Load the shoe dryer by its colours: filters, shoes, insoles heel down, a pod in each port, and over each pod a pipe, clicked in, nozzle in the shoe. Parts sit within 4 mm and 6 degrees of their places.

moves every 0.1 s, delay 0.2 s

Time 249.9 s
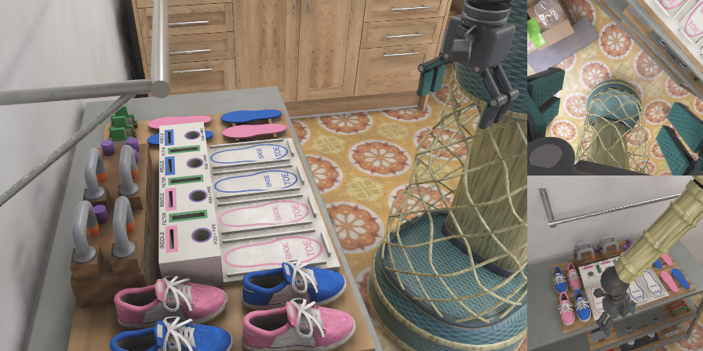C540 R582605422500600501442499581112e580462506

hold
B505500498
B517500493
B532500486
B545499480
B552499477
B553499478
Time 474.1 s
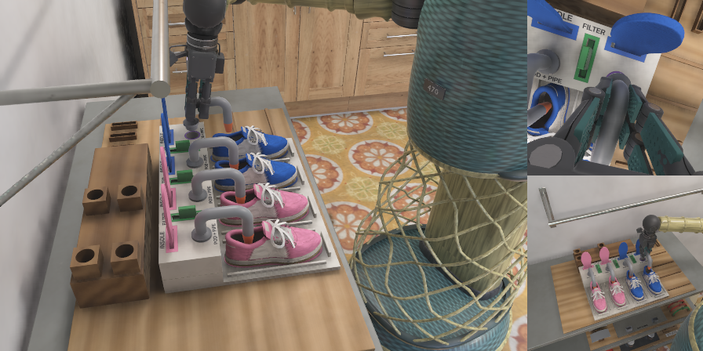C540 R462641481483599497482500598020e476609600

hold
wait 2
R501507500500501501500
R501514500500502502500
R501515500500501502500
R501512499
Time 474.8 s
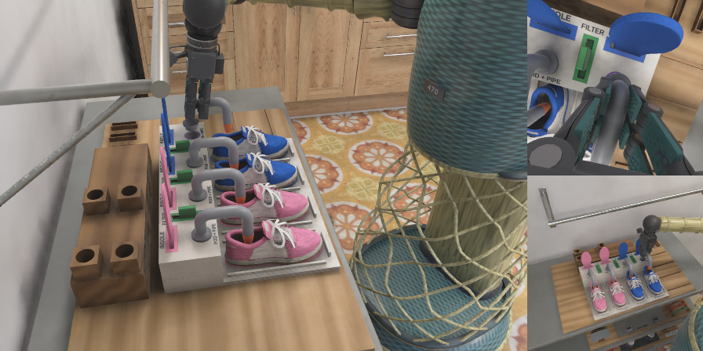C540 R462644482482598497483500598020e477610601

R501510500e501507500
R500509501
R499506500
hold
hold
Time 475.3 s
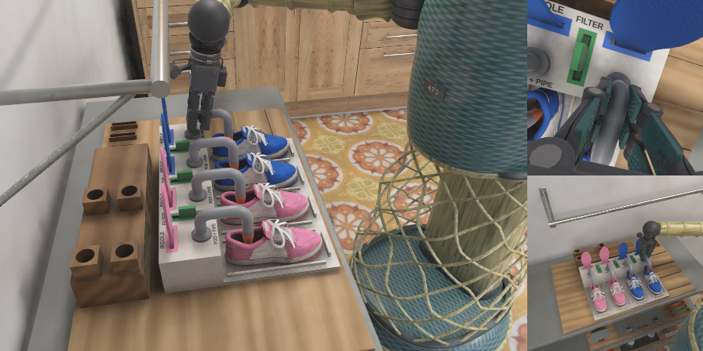C540 R462649481481598497483500598020e477612602

R500507501
R500512501
R500518501
R499521501
R500522501
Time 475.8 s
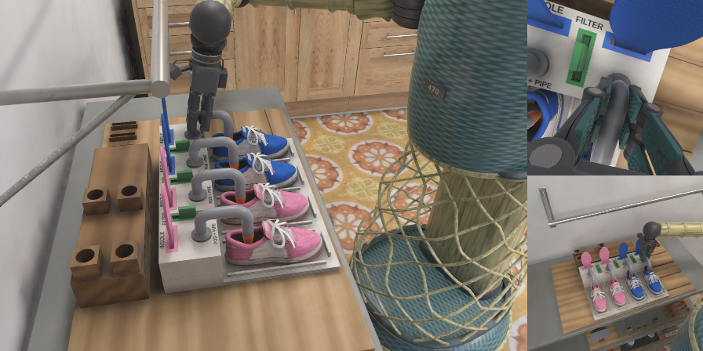C540 R462650481480598496483500598020e477612602

hold
hold
R500510501e500506500
R500500501e499502498
R500498501
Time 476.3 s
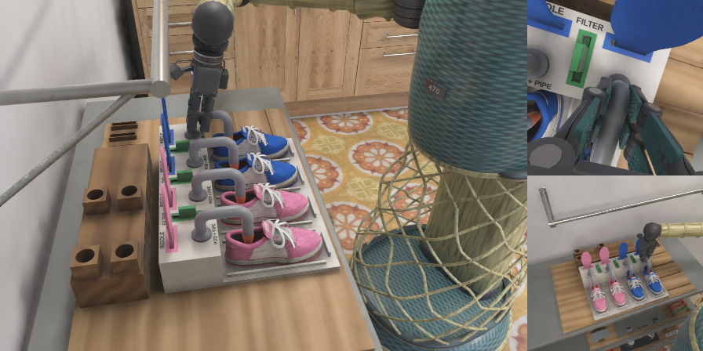C540 R462650481478597496483500598020e477612602

hold
hold
R500498501501501499516
hold
hold
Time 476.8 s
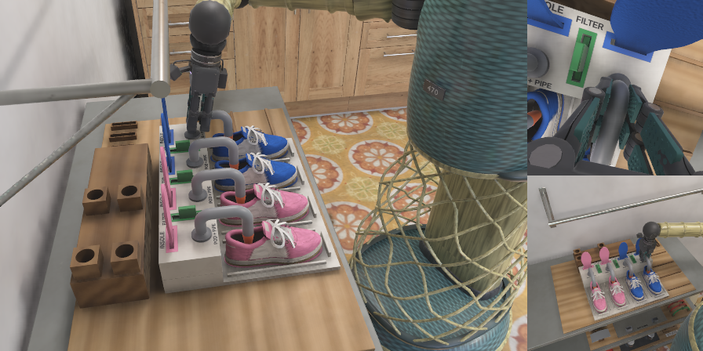C540 R462650481480598497483500598022e477612602

hold
hold
hold
R500490500
R500479500
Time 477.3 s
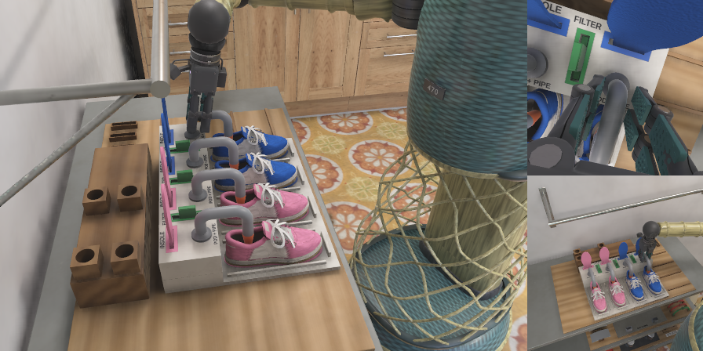C540 R462649482481598497483499599036e477612602

R501472499499500500500e498491497
R505471500498499500540e500492501
R517472503496499499540e503493506
R531474506495500499540
R540477507496500499531
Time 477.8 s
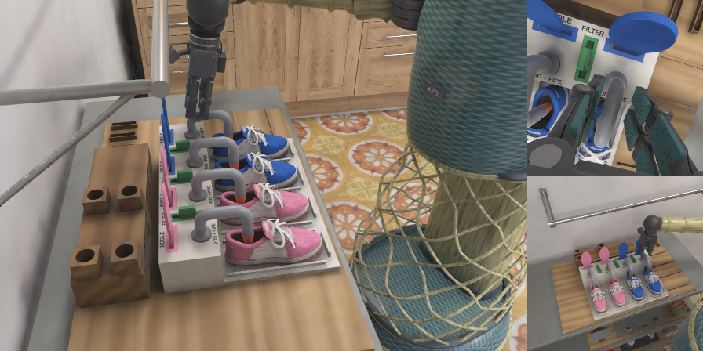C540 R463637482481598495483502598048e477607602

R542475507497500499500e504490508
R543476506e501490501
R542477507501500498500e498487497
R534480505505500499500
R526483503507500500500e494474488
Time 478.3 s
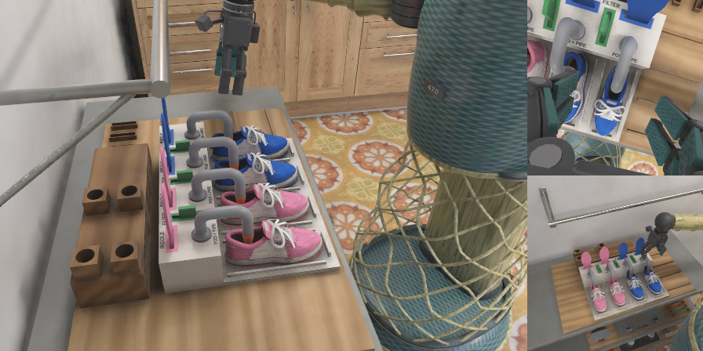C540 R484624486482598489483508598090e479602606

R514491501505500499500e497480493
R505496501502500499500e500490497
Re500498499
hold
hold
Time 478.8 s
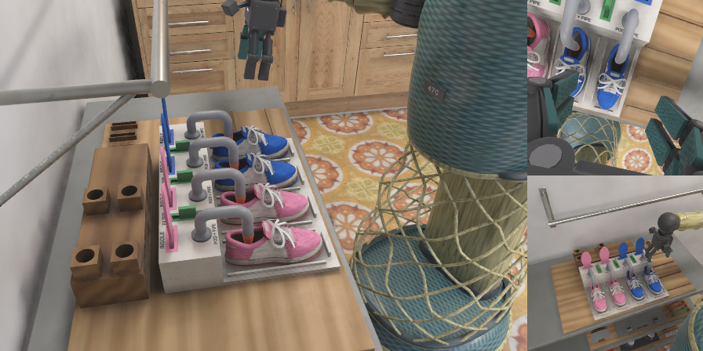C540 R493618488482598496483501599090e477594602

hold
hold
hold
hold
hold
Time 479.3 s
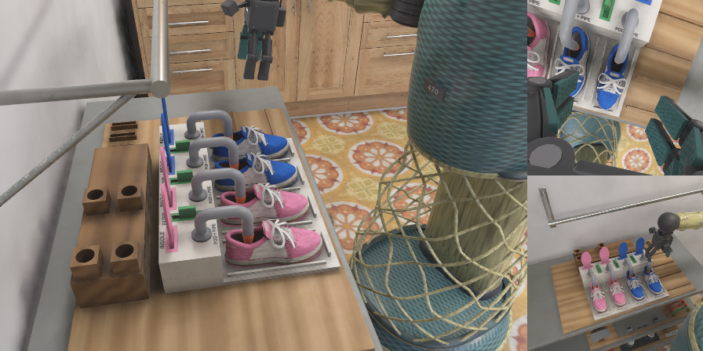C540 R493618488483598496483501599090e477594602

hold
hold
hold
hold
hold
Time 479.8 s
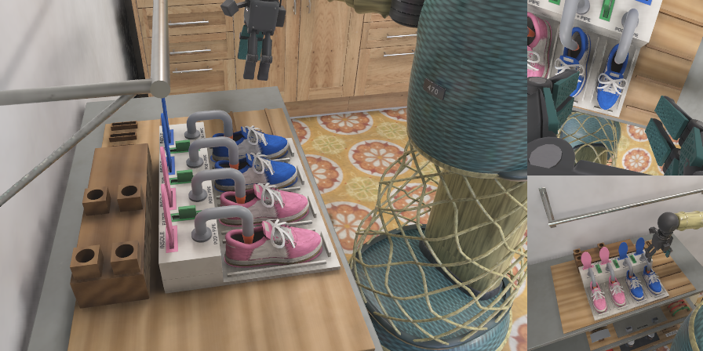C540 R493618488483598496483501599090e477594602

done
